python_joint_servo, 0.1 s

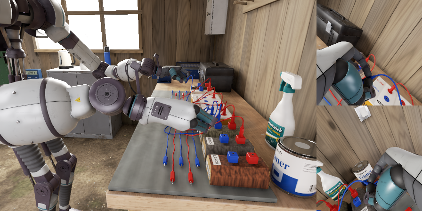R joints 29 49 -22 94 25 -30 97, 818 -408 166, 65 58 -48, 70 -71 9, 0, tips 24 47 133, 27 71 136, 9 55 81. L joints 33 35 -34 102 -10 -51 123, 813 214 146, 74 -49 -47, -59 -80 -10, 0, tips 26 -46 133, 30 -70 135, 9 -55 84. Torso joints 567. Base. Camera 741 -882 377, -9 94 -33, 100 9 0
right.servo_j([0.508, 0.855, -0.375, 1.635, 0.430, -0.532, 1.695])
right.gripper.move(0.000)
right.move_thumb(0.024, 0.047, 0.133)
right.move_index(0.027, 0.071, 0.136)
right.move_middle(0.009, 0.055, 0.081)
left.servo_j([0.574, 0.618, -0.598, 1.783, -0.172, -0.889, 2.153])
left.gripper.move(0.000)
left.move_thumb(0.026, -0.046, 0.133)
left.move_index(0.030, -0.070, 0.135)
left.move_middle(0.009, -0.055, 0.084)
torso.move(0.567)
base.move(0.000, 0.000, 0.000)

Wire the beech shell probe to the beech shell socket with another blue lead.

right.servo_j([0.483, 0.743, -0.294, 1.578, 0.346, -0.486, 1.766])
right.move_thumb(0.026, 0.059, 0.127)
right.move_index(0.030, 0.057, 0.127)
right.move_middle(0.009, 0.055, 0.082)
left.servo_j([0.540, 0.505, -0.539, 1.715, -0.318, -0.854, 2.281])
left.move_thumb(0.027, -0.061, 0.124)
left.move_index(0.030, -0.055, 0.126)
left.move_middle(0.009, -0.055, 0.082)
